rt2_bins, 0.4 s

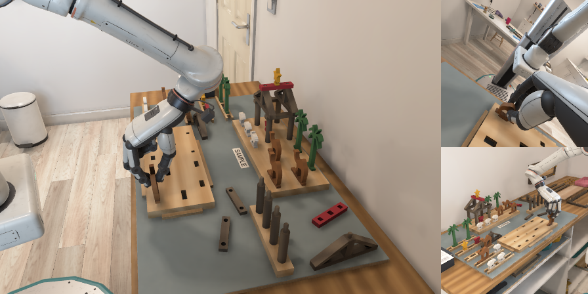R 451 -133 108, -3 1 -100, -97 24 3, 7, tips 21 52 176, 33 80 178, 9 80 178, -15 61 79, -31 59 73. Base. Camera 280 -807 630, 40 74 -54, 88 -48 -1

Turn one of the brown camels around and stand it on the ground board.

0 128 127 128 131 131 128 255 128 128 128 128 128 128 128 128 128 128 128 128 128 128 128 128 128 128
